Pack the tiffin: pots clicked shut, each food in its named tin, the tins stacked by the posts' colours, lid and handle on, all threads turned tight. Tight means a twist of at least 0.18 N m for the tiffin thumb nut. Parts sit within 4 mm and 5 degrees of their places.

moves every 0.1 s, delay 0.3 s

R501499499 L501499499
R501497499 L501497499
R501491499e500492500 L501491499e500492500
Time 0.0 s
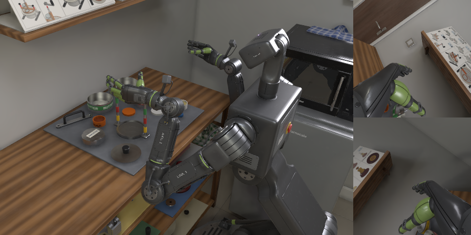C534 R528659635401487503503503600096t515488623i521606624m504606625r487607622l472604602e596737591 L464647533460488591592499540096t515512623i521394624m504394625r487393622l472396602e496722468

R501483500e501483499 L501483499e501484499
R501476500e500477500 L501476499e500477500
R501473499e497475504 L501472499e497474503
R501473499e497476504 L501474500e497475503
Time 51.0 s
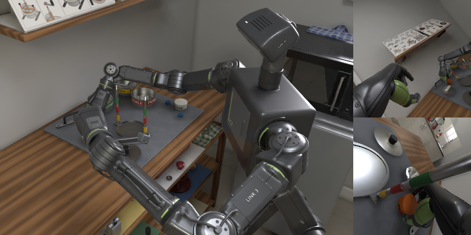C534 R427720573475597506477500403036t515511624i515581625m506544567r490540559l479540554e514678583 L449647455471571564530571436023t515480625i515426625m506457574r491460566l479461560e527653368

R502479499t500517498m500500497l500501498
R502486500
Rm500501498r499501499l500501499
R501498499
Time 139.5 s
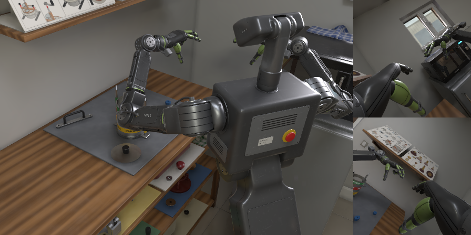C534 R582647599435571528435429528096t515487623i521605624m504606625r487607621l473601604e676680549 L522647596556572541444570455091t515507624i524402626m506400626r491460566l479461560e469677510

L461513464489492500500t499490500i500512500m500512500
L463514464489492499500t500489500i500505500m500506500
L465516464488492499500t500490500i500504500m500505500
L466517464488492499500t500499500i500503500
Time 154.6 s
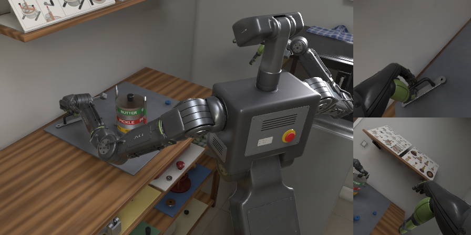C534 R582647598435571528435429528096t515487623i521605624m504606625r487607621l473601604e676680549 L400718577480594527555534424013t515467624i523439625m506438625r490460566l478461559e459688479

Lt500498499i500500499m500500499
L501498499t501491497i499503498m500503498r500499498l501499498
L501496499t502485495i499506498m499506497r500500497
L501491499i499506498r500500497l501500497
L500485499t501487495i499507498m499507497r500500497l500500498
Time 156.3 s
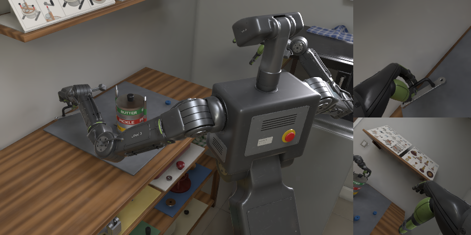C534 R582647599435571528435429528096t515487623i521605624m504606625r487607621l473601604e676680549 L400706576481594527554534423005t515463623i524443625m506443624r490458557l478458551e457684478

L521460472499517499500
L525462474499519499500
L529465477499519499500
L532467480499519499500
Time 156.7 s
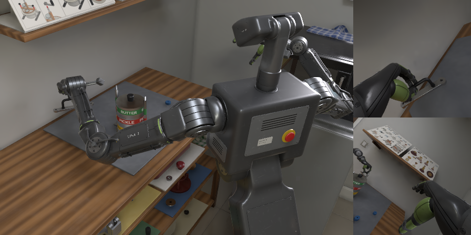C534 R582647598435571528435429528096t515487623i521605624m504606625r487607621l473601604e676680549 L407689566488594531534533412005t515463623i524443625m506443624r490457556l478458551e451678467

L535469484499519499500
L538471488499519499500
L539474492499519499500
L540475495499519499500
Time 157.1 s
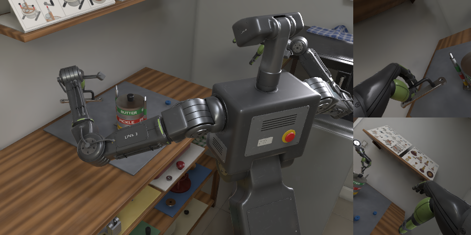C534 R582647598435571528435429528096t515487623i521605624m504606625r487607621l473601604e676680549 L419676559496595532512532406005t515463623i524443625m506443624r490457556l478458551e448671458

L541477499499518499500
L542480503499518499500
L543483506499519499500
L542486509499519499500
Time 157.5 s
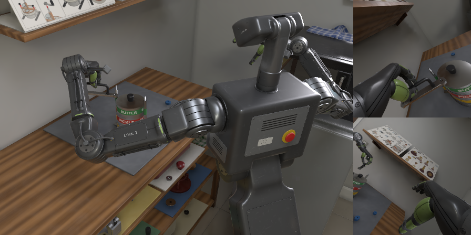C534 R582647598435571528435429528096t515487623i521605624m504606625r487607621l473601604e676680549 L436666556505595530486531406005t515463623i524443625m506443624r490457556l478458551e447668460

L542491512499518499500
L539496513499516499500
L530503511499513500500
L520508508500510500500i498508497m500506498
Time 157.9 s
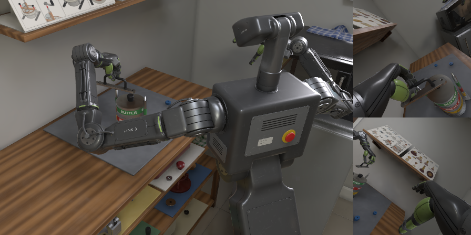C534 R582647599435571528435429528096t515487623i521605624m504606625r487607621l473601604e676680549 L455661560514596526460530413005t515463623i524443625m506443624r490457556l478458551e448668471

L510507503
L503502500
L500499499500500500500
hold
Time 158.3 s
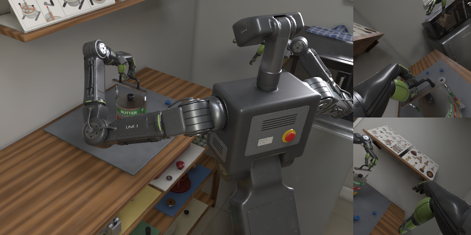C534 R582647599435571528435429528096t515487623i521605624m504606625r487607621l473601604e676680549 L464663564518596523448529420005t515463623i523443625m506443625r490457556l478458551e449670477

L500499499501500499500
L499503499505500497500
L498507499508500496500
L498505499506500497500
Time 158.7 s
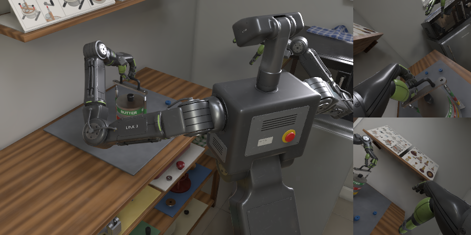C534 R582647599435571528435429528096t515487623i521605624m504606625r487607621l473601604e676680549 L464663564519595523448530420005t515463623i523443625m506443625r490457556l478458551e449671477

hold
L501499500
hold
hold
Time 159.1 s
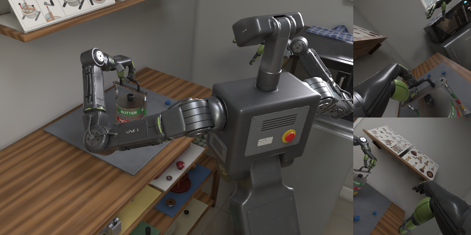C534 R582647598435571528435429528096t515487623i521605624m504606625r487607621l473601604e676680549 L463666564523592531449538423005t515463623i523443625m506443625r490457556l478458551e450674474

hold
L500498498
hold
L501499498
hold
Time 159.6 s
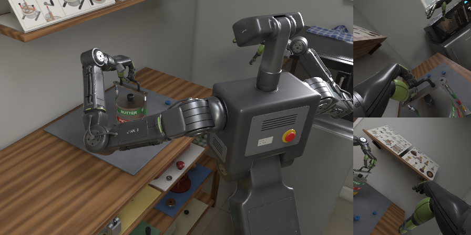C534 R582647599435571528435429528096t515487623i521605624m504606625r487607621l473601604e676680549 L464666565523593530449538423005t515463623i523443625m506443625r490457556l478458551e450674474

hold
hold
hold
L501500498501500499500
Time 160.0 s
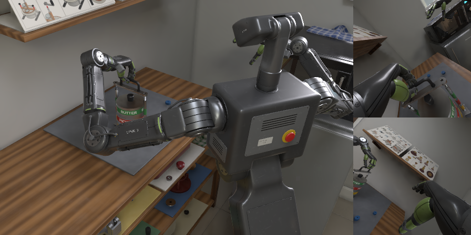C534 R582647599435571528435429528096t515487623i521605624m504606625r487607621l473601604e676680549 L464666564523593530449538423005t515463623i523443625m506443625r490457556l478458551e450674474

L501501498
L501502499
L501503499
L501503499
L501503499
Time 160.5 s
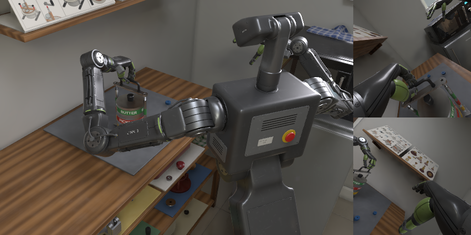C534 R582647599435571528435429528096t515487623i521605624m504606625r487607621l473601604e676680549 L464667564523592531450539423005t515463623i523443625m506443625r490457556l478458551e451675473

L501504499
L501505499
L501506499
L500506499
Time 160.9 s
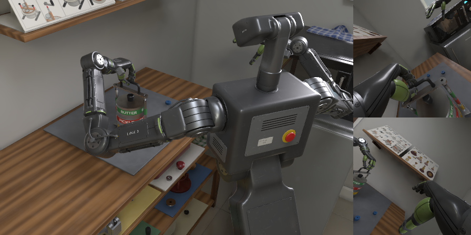C534 R582647599435571528435429528096t515487623i521605624m504606625r487607621l473601604e676680549 L464669564523592531450539423005t515463623i523443625m506443625r490457556l478458551e451676472

L500505499
hold
L501500499
hold
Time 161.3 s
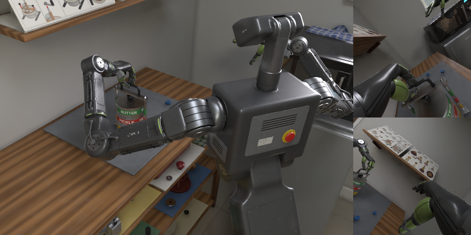C534 R582647599435571528435429528096t515487623i521605624m504606625r487607621l473601604e676680549 L464672564523592531450539423005t515463623i523443625m506443625r490457556l478458551e452678471

hold
Lt500490497i499506498m500505498
Lt500497499i500502499m500502499
Lt500501500i500499500m500499500
Lt500503500i500496500m500497500
